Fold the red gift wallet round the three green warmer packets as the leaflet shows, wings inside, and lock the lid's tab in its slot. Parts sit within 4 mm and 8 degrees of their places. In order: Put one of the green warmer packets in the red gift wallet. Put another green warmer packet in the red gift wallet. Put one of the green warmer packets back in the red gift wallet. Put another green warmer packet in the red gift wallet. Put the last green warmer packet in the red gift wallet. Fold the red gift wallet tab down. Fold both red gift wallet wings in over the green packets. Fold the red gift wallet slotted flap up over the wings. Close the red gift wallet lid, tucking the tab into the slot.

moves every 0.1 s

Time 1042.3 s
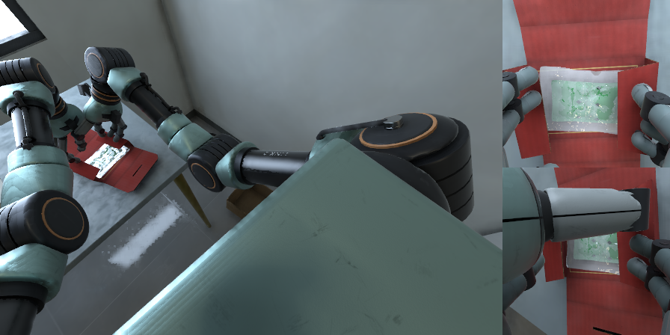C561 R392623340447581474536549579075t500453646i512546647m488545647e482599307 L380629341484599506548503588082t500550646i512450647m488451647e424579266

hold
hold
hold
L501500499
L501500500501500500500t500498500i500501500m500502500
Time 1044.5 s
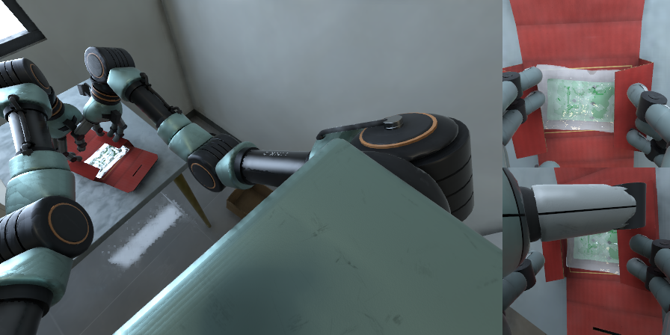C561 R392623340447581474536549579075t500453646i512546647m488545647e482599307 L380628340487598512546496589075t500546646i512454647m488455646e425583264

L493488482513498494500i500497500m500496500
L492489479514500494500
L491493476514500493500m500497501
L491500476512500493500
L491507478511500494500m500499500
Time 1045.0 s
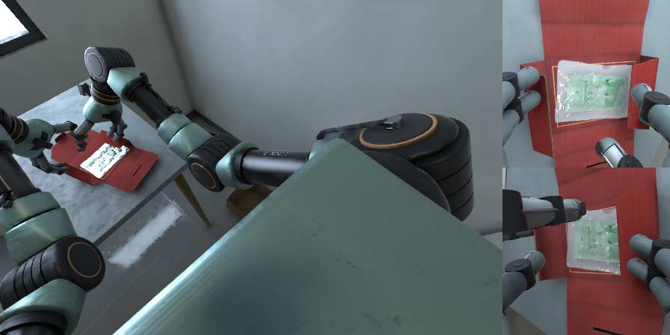C561 R392623340447581474536549579075t500453646i512546647m488546647e482599307 L376624330498594535542470585082t500550646i512451647m488450647e422600252

L494513484507500496500m500501500
L498515493
L501511501501500500500
L503505505
L504498507
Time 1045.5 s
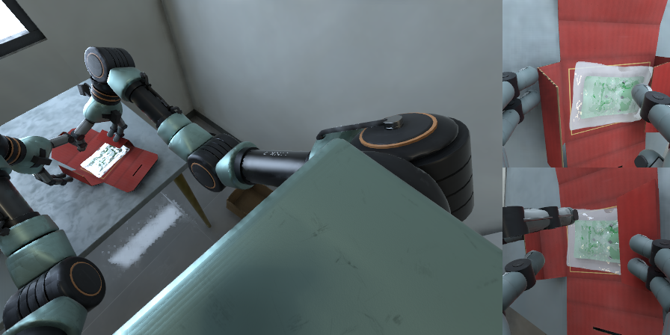C561 R392623340447581474536549579075t500453646i512546647m488546647e482599307 L374630327501591541541462583082t500550646i512450647m488450647e421606247

L505493508
L505492508i500501500
L505493509
L505495509
L504496508
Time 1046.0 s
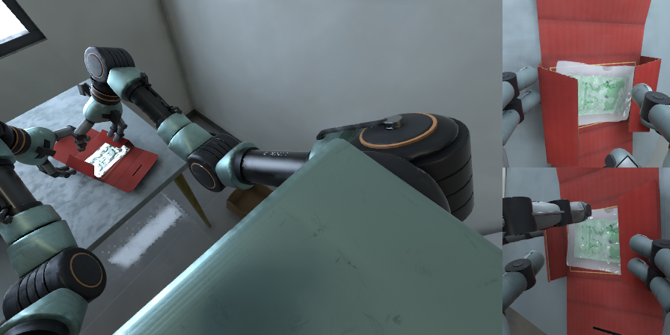C561 R392623340447581474537549579075t500453646i512546647m488546647e482599307 L376628332501591541541463583082t500550646i512450647m488450647e422603250

L504497507
Rm500500499 L504498506
L503498504
L502499502m500501500
L501499500m500502499
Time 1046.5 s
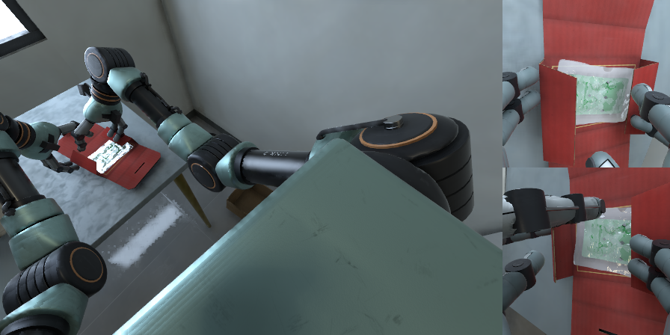C561 R392623340447581474536549579075t500453646i512546647m488546646e482599307 L377627335501591541541462583082t500550646i512451647m488450647e423601252

hold
hold
Rm500500501
hold
Rm500499501
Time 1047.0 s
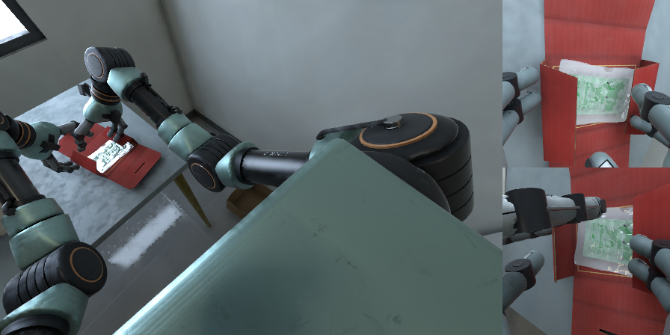C561 R392623340447581474536549579075t500453646i512546647m488546646e482599307 L377627335501591541541462583082t500550646i512451647m488451646e423601252

hold
hold
Lm500501501
hold
hold
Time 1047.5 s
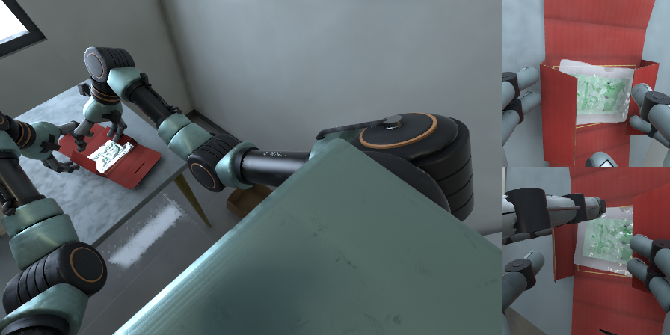C561 R392623340447581474536549579075t500453646i512546647m488545647e482599307 L377627335501591541541462583082t500550646i512451647m488451647e423601252

hold
hold
Rm500501500
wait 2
R504498504501503500500 L500500498500504500500
R508498511503507500500 L498501497500508500500m500501500
R510496514505507500500 L496503495500507500500
R510495513507503500500 L497504494m500500499
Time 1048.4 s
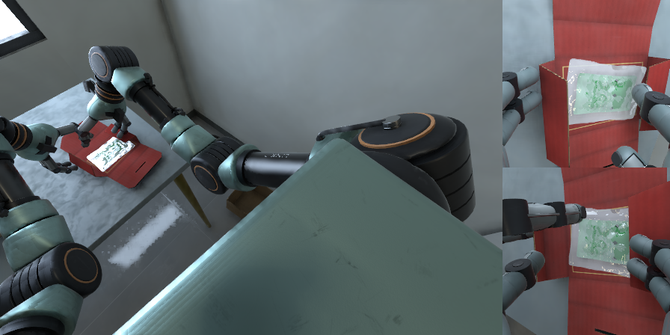C561 R394623344446582481542546578075t500453646i512546647m488545647e484601307 L376628334504591541547463580082t500550646i512451647m488451647e421601251

R510496513508501500500 L498505493
R510500514508500500500 L498503494m500499500
R510507515506500500500 L498501495
R510513517 L499501496
R508517512
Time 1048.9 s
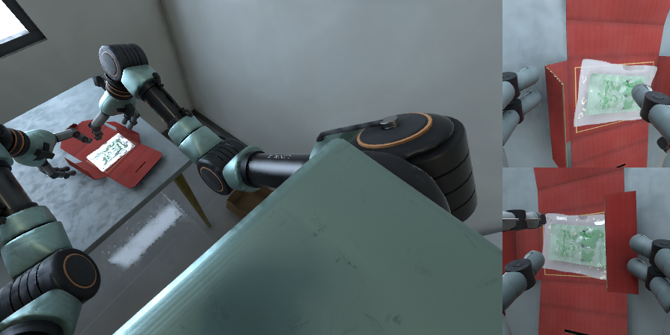C561 R399625352446584490542537583075t500453646i512546647m488546647e487603308 L375630332504591541548462579082t500550646i512451647m488451647e420603249

R504517506
R500512498 L502499501
R498505494 L504499504
R497498491 L505497506
R496494490500499500500 L504495505
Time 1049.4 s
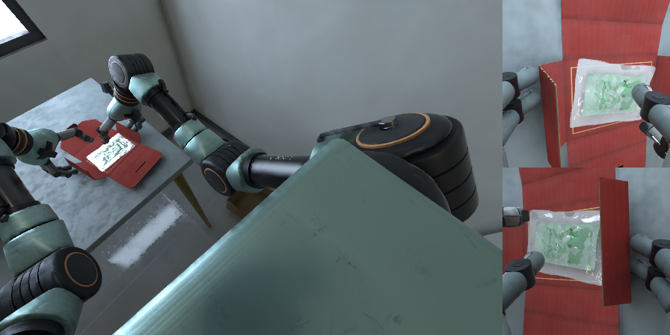C561 R399630352446584490542537583075t500453646i512546647m488546647e488605307 L376630333504591541548463579082t500550646i512451647m488451647e421602250

R495493489499499500500 L503493502500499500500
R495493489498499500500m500499500 L503494500
R495494489497498500500 L502495499500498500500
R494494489496498500500 L502496499500498500500
R495496489495498500500m500498500 L502497500
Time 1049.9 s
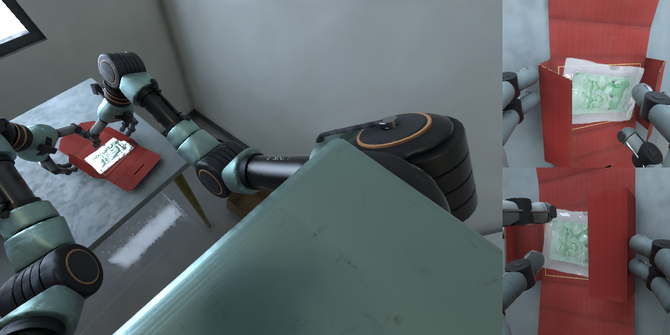C561 R396627347446583485540540582076t500453646i512546647m488547647e485603306 L377628334503591540546463581082t500550646i512451647m488450647e421601251

R496497490495498500500 L502497500500499500500m500501500
R497497492496499500500 L502498501
R497497493497500501500m500497500 L503498501500499500500
R498499495498500501500 L502499501
hold
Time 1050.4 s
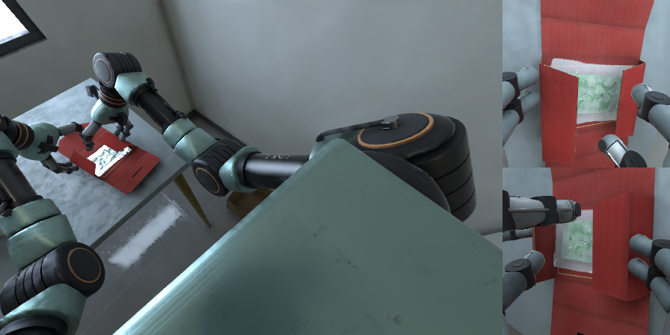C561 R394627343446582479539546580075t500453646i512546647m488546647e484602306 L378628334503592540545463581082t500550646i512451647m488450647e422601252

R500496498499500500500 L501496501m500502500
R500492497 L502492502
R499490496498500500500 L503491504
R498491494497500499500 L504492505
R498495494496500499500 L504495506
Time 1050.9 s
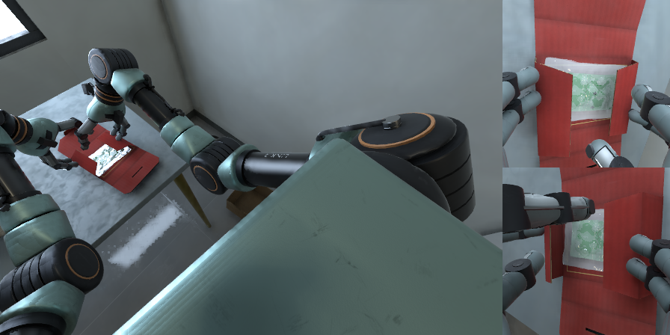C561 R393624341447582477539548579074t500453646i512546647m488544647e483600307 L378625336503591540545463581082t500550646i512451647m488451647e422599253

R497497493496500500500 L504498506
R498499495 L504500505
Rm500501500
R501499499
hold
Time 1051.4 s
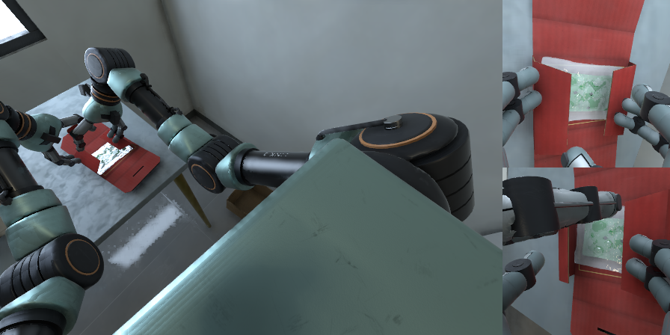C561 R392623339447581474539551577074t500453646i512546647m488544647e482599307 L379624338503592540545463581082t500550646i512451647m488451647e423598254

Rm500501500
L501499499
hold
Rm500501500
hold
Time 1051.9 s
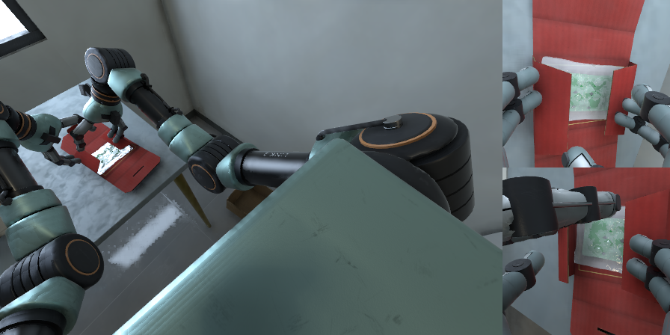C561 R392623339447581474539551577075t500453646i512546647m488545647e482600307 L379624338503592540545463581081t500550646i512451647m488451647e423598254

hold
Rm500501500
L501499500
Rm500502500 L503500503
L504500505
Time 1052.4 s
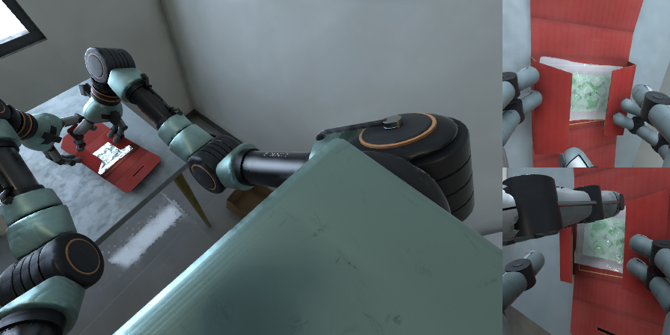C561 R392623340447581474539551577075t500453646i512546647m488545647e482600307 L380625339503592540545463581081t500550646i512451647m488452646e423598255

L505501506
L505501505m500499500
hold
hold
hold
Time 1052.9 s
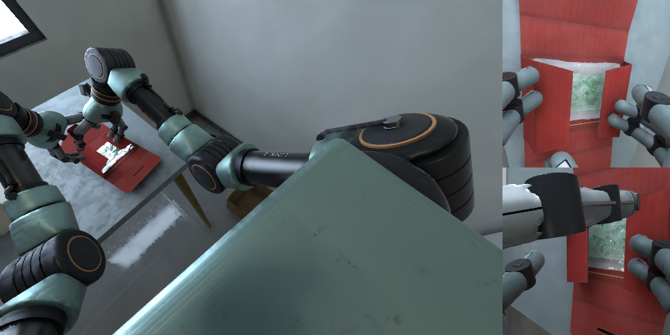C561 R392623339447581474539551577075t500453646i512546647m488546647e482600307 L381625341503592540545463582081t500550646i512451647m488452646e423597256

hold
Lm500498500
Rm500500499
Rm500499500
R503498501499502499500
R506496504499506499500
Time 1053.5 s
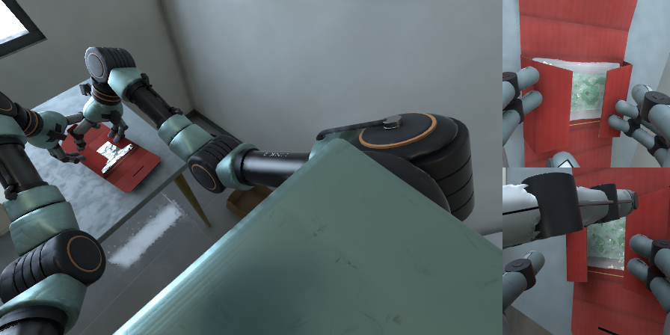C561 R393623340447581474541551576075t500453646i512546647m488545646e483600307 L381625341503592540545463581082t500550646i512451647m488452646e424597256

R509493509500508499500
R512492512503509499500 L501499500
R516492518508506500500m500501500 L501498501
R519494522513502500500 L502496502m500498501
R520498526515498498500 L503496503
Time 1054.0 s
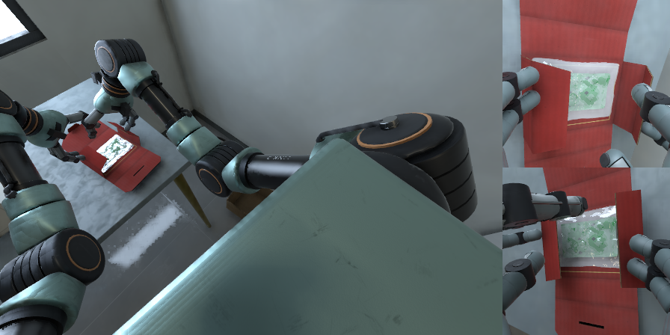C561 R400620350446583490549541577075t500453646i512546647m488545647e486603306 L381624342503592540545463582083t500550646i512451647m488449647e423596256

R518502528515494494500 L504497504
R516506527513492491500 Lm500501500
R514506525512491490500 L501500499
R512504519509492491500 Lm500502500
R509502514507494493500 L500500498
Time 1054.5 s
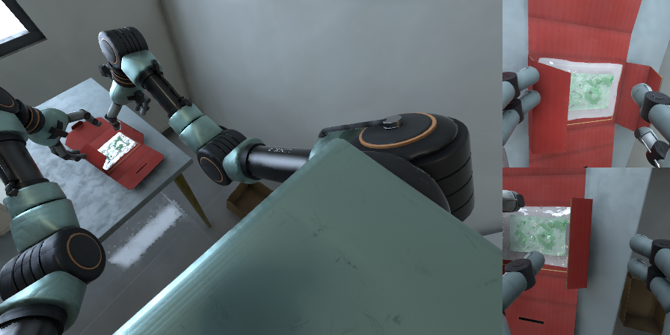C561 R408623363459591502541517590075t500453646i512546647m488546646e486600312 L382624342503591540545463581082t500550646i512451647m488450647e424596257

R506501508 Lm500501500
R502500502502499499500
Lm500501499
hold
hold
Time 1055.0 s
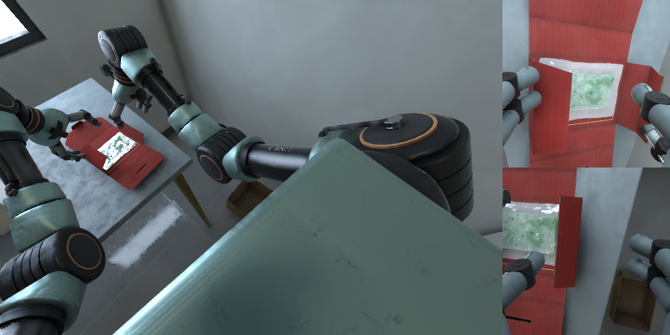C561 R408623364461592504540513591075t500453646i512546647m488546646e486600312 L382624342503592540545463581082t500550646i512451647m488451646e424596257

hold
hold
R500499499
hold
hold
hold
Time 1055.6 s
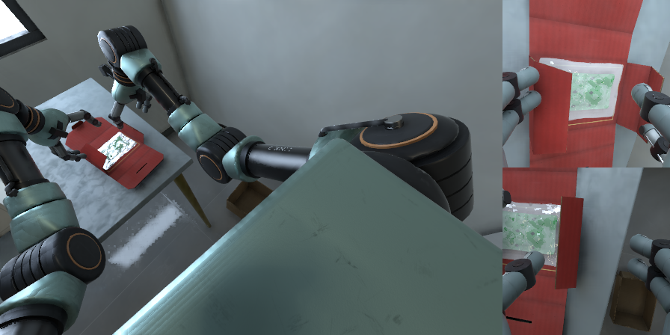C561 R408623364461592504540514591075t500453646i512546647m488546646e486600312 L382624342503591540545463581082t500550646i512451647m488451646e424596256

Lm500501501
hold
hold
R499499498 L500499498501499500500 B500501498
R497499496500499500500 L498499496 B500502495
R494499494500498500500 L495499493500498500500 B500505490
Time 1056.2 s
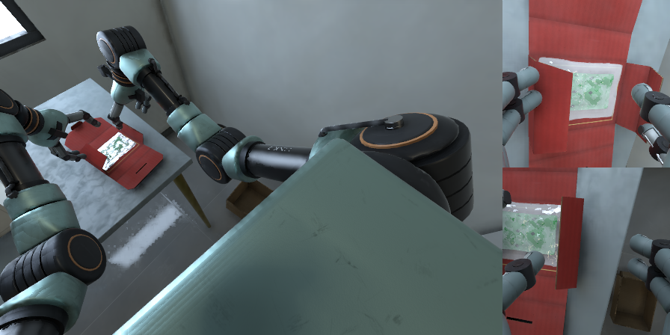C561 R407623363461592503539514591075t500453646i512546647m488546646e485599312 L381624342502591541544462582082t500550646i512451647m488452647e424596256

R492499493500497500500 L494499491500497500500 B501507486
R490499492500496500500 L492499489500496500500 B501508482
R489499491500496500500 L491499487500496500500m500500499 B501509480
R489499491500496500500 L492499487500496500500 B500510479
R489498490500496500500 L493499487500496500500 B501510480
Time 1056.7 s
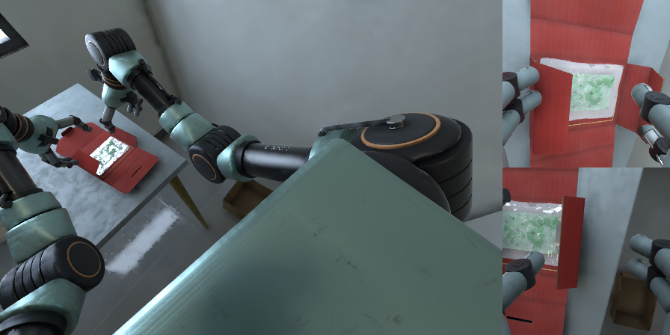C561 R402624360461592500534514593075t500453646i512546647m488546646e483596311 L377624336500591541539463584082t500550646i512451647m488451646e423599253

R490498490500496500500 L493499487500496500500 B501508482
R492499492500497500500 L494499489500497500500 B501507484
R494499495500498501500 L496500492500498500500m500500501 B500506487
R497499496 L499499495 B500504491
L500499497
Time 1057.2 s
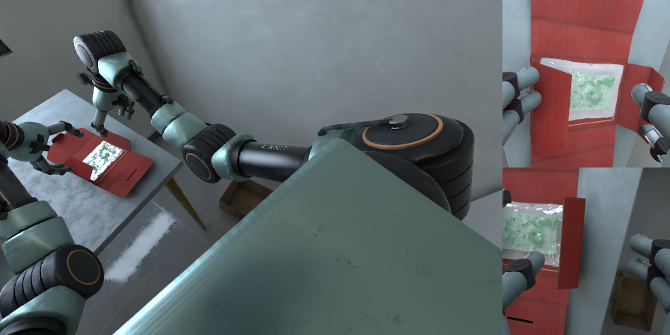C561 R398623356461592499529514595075t500453646i512546647m488546646e481594310 L374624332498591541534463586082t500550646i512451647m488451647e422602251

hold
hold
hold
R501499499 L501499499
hold
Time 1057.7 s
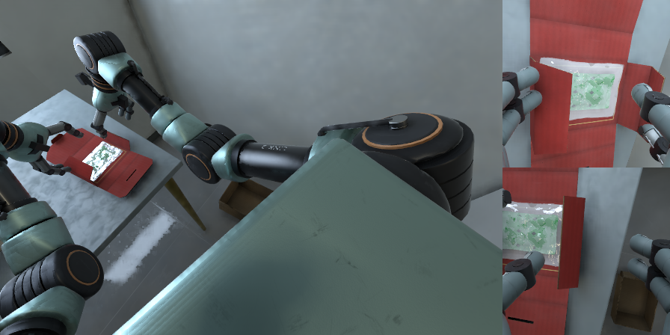C561 R398623356460592499529514595075t500453646i512546647m488546646e480595310 L374624332498591540535463586082t500550646i512451647m488451647e421602251

R499498494497502502500 L500498496500504500500
R497497488492504505500 L498497493500510500500
R495497484489506506500 L496495490501510501500
R495497483489507507500 L496494489
R495497483489507507500 L499496494500502500500
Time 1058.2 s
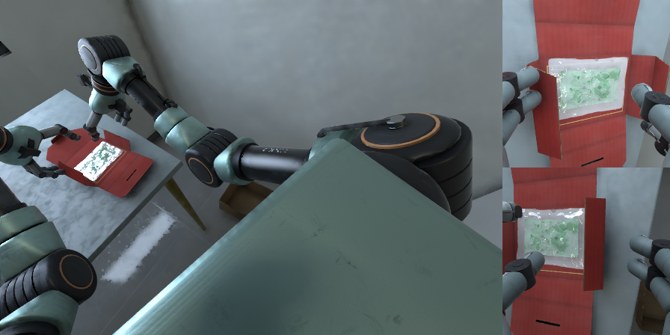C561 R396623350453588490535529589075t500453646i512546647m488546646e482597308 L373623328502591541544462582082t500550646i512451647m488451647e419602248

R495497484489506507500 L502498502
R495498485490505505500 L506498509
R495498487492502502500 L508496514
R494497487492500500500 L507496513
R493494485491500499500 L506499510
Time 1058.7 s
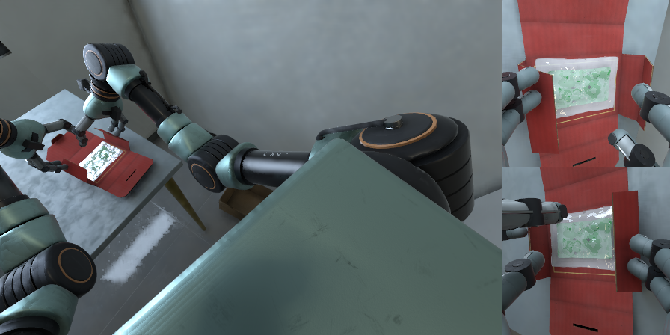C561 R392622343447582479538545580075t500453646i512546647m488546646e482599307 L375622333502591540545463581082t500550646i512451647m488451647e420599251

R493496486491500499500 L504502507
R495500489493500499500 L503503505
R497505493496500499500 L503503504
R499506496 L502504502
R500505499 Lm500500499
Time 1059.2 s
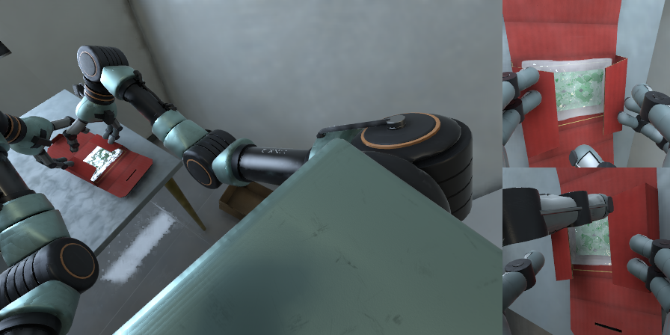C561 R389622338448580471539553575075t500453646i512546647m488545646e481596308 L376624336502591540545463581082t500550646i512451647m488451647e421599253

hold
hold
hold
hold
R501499499
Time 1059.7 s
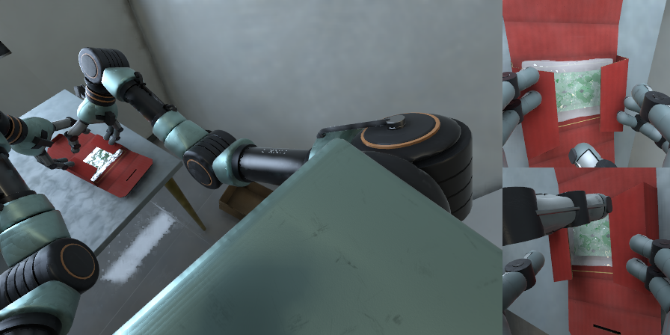C561 R389623338448580471539553575075t500453646i512546647m488544646e481597308 L376624336502591540545463581082t500550646i512451647m488451646e421599253

R502499500
hold
Rm500502501 Lm500500501
hold
hold
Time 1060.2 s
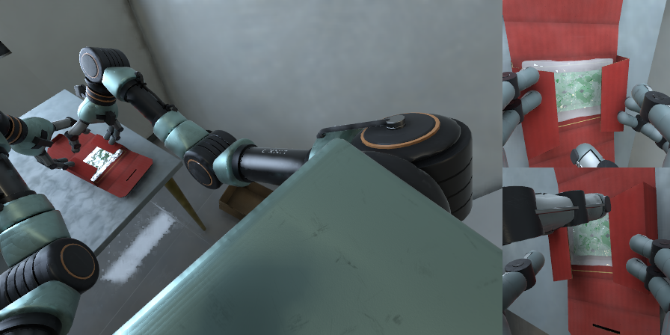C561 R390623338448580471539553575075t500453646i512546647m488544647e481597308 L376624336502591540545463581082t500550646i512451647m488451647e421599253

Rm500503500
Lm500499500
hold
hold
hold
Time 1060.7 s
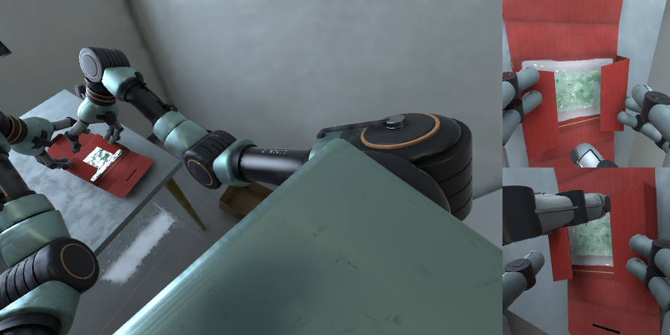C561 R390623338448580471539552575075t500453646i512546647m488545647e481597308 L376624336502591540544463581082t500550646i512451647m488451647e421599253

R501499501m500503499 L502501501495500503500
R502499502 L503504502490501505500
L503505503488502507500
L502505502488503507500
Rm500503500 L502504502488502507500
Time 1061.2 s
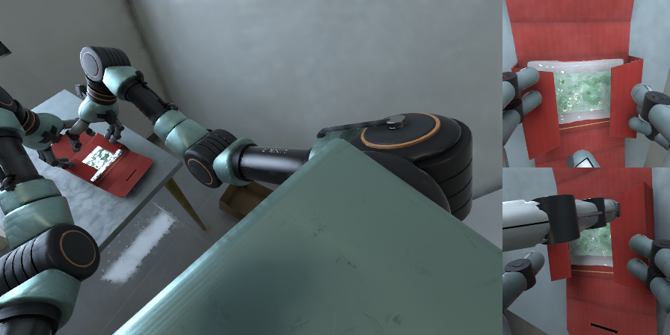C561 R390623339448580471539553575075t500453646i512546647m488545646e481597308 L377627336495597526549480585082t500550646i512451647m488451647e422593258

L502504502487502507500
Rm500503500 L502505502488502507500
L503505502489502506500
L502503501493501504500
hold
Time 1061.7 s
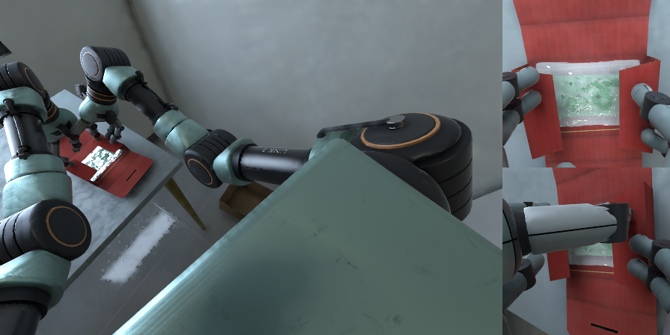C561 R390623339448580471539552575075t500453646i512546647m488546646e481597308 L377629337485599506553503585082t500550646i512451647m488451647e423582264

Rm500503501
hold
hold
hold
Lm500500499
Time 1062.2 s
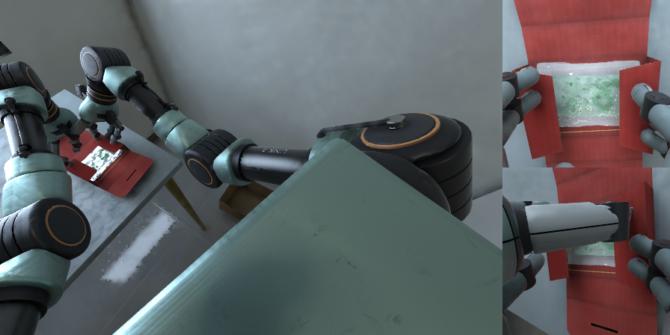C561 R390623339448580471539552575075t500453646i512546647m488546647e481597308 L377629337485599506553503585082t500550646i512451647m488450647e423582264

Rm500502500
R502498500
R506490501
R511483502500499501500
R515484501504495504500m500499500 Lm500501501
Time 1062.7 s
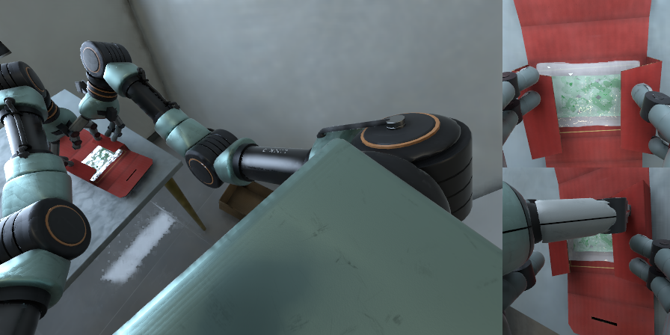C561 R392620340448580471539553576076t500453646i512546647m488548647e482597309 L377629337485599506553503585082t500550646i512451647m488450646e423582264

R518492500508491506500
R519499498510489508500
R518501498510488509500
R517503498510488509500m500499500
R517504498511488509500 Lt500500499
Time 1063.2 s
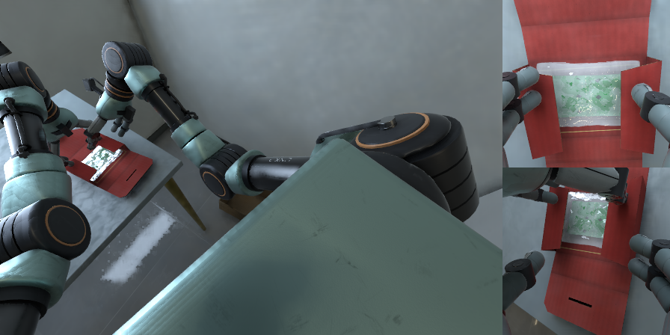C561 R401619340442577474517543589075t500453646i512546647m488546647e488606305 L377629337485599506553503585082t500550646i512451647m488451647e423582264

R517504498511488509500
R518504498511488508500
R517503498511488508500
R517503498511488509500
R517503498510488509500
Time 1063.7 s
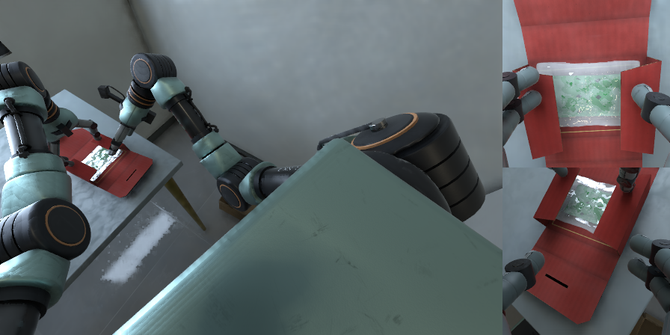C561 R409621339435572476491524597075t500453646i512546647m488546647e496615302 L377629337485599506553503585082t500550645i512451647m488451647e423582264

R518504498510488508500 Lt500501501
R518504498511488509500
R517504498511488509500 Lm500501500
R517503498511488509500
R517503498510488508500
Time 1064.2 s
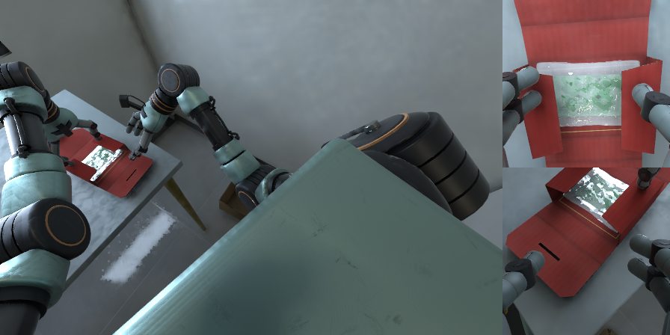C561 R418623338430566475468502595075t500453646i512546647m488546647e507621301 L377629337485599506553502585082t500551646i512451647m488451647e423582264

R517504498511488509500
R516505499510488509500
R514511498509489507500
R510517499507492506500 Lt500499500
R504522499504496504500
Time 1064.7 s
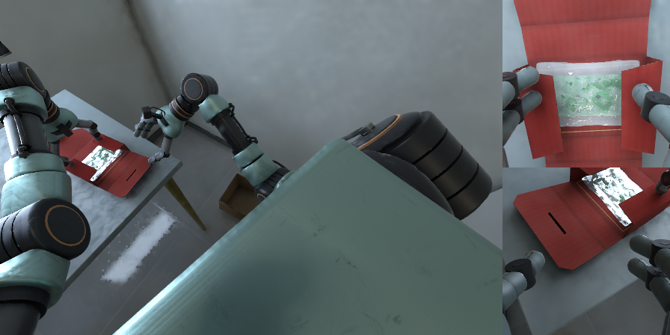C561 R425628338426561471451481585075t500453646i512546647m488546647e518626302 L377629337485599506553502585082t500551646i512451647m488451647e423582264

R500524499
R497519500
R496514500
R498507500
hold
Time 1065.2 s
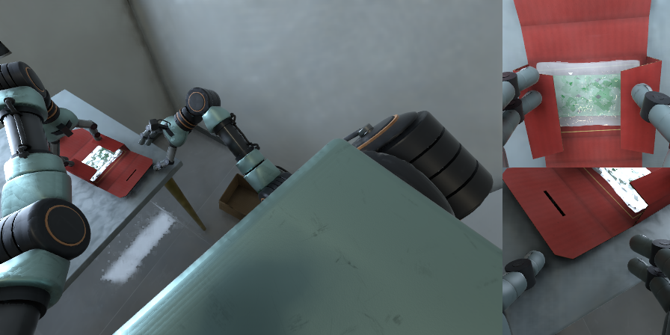C561 R424637338425560471451479585075t500454646i512546647m488546647e520627300 L377629338485599506553503585082t500550646i512451647m488451647e423582264

Lm500500501
hold
hold
hold
Lm500500499
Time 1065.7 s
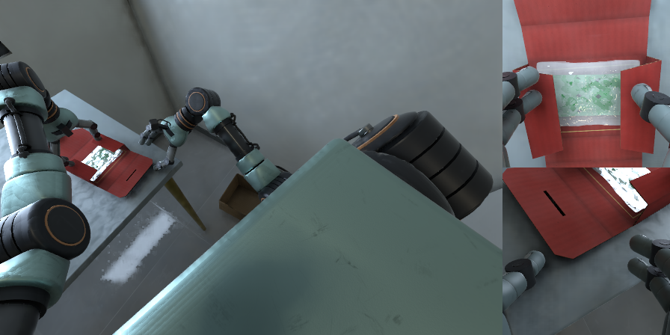C561 R424637338425560471451480585075t500454646i512546647m488546647e519627300 L377629338485599506552503585081t500550646i512451647m488451647e423582264

hold
R499500501501499500500
R496499504501498500500
R494499505
R495499504 Lt500501499
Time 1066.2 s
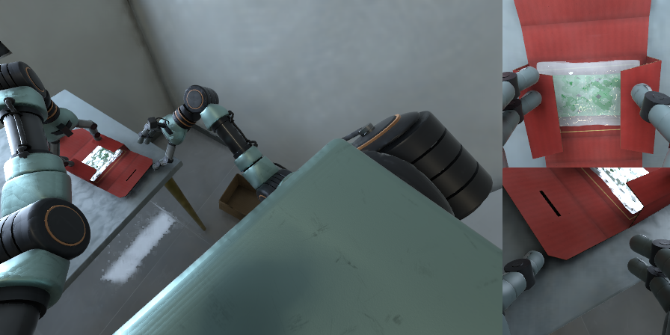C561 R423637339426560470449479584076t500453646i512546647m488546647e518626301 L377629338485599506553503585081t500550646i512451647m488451646e423582264

R497497501 Lm500499500
R497494501
R496491501500500500500
R495490502499500499500
R493488503498500498500 Lt500500501
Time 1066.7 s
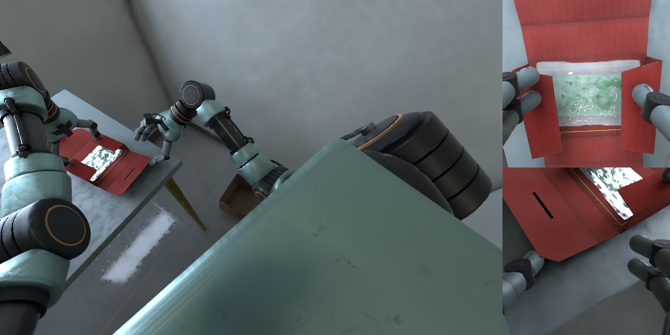C561 R421634341426560470449480584076t500453646i512546647m488546647e515624303 L377629337485599506552503585083t500551645i512451647m488451646e423582264

R490486505497500498500 Lm500500501
R488486507496500498500t500501500
R486488507495500497500
R485488507495500497500
R484489507495500497500 Lm500501500
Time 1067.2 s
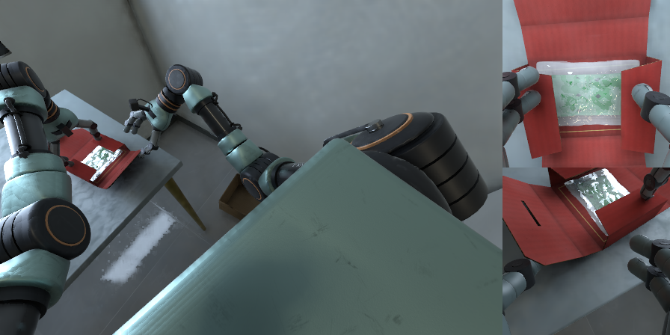C561 R414628344429561465448489585076t500453646i512546647m488546647e507618310 L377629337485599506552503585082t500550646i512451647m488450647e423582264

R488491505496500498500
R493494503
hold
R500499499t500502500
hold
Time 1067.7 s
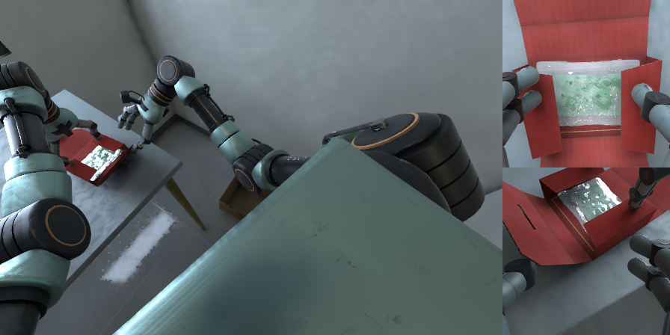C561 R411626346430561462448493585076t500453646i512546647m488546647e504615312 L377629337485599506552503585082t500550646i512451647m488451647e423582264

Lt500499500
hold
hold
hold
Lm500501499
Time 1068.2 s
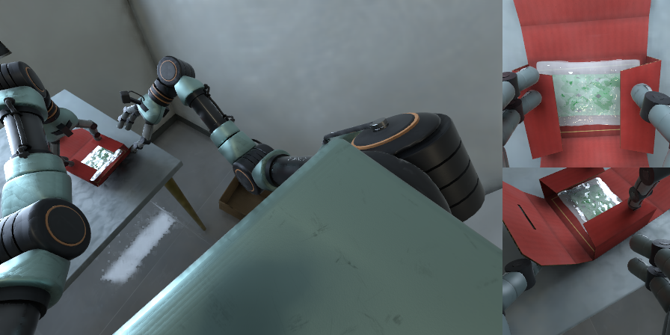C561 R411626346430561463448493585075t500453646i512546647m488546647e504615312 L377629337485599506553503585081t500550646i512451647m488451647e423582264

hold
hold
hold
Lt500501500
R499499499500500499500
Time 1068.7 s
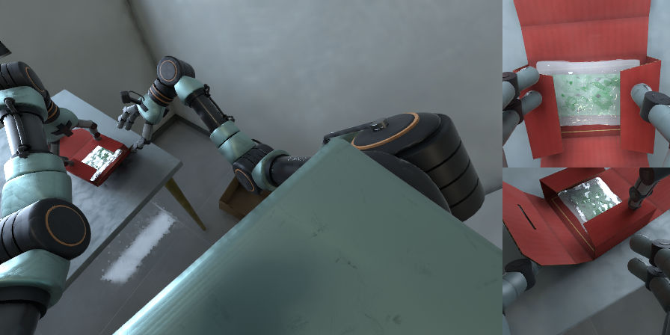C561 R411626346430561463448493585075t500454646i512546647m488546647e504615312 L377629337485599506553503585081t500550646i512451647m488452646e423582264

R492499503498500498500 Lm500500501
R483498508495500497500 L501499499
R477497511494500497500
R476498511494500497500
R479500509497500498500
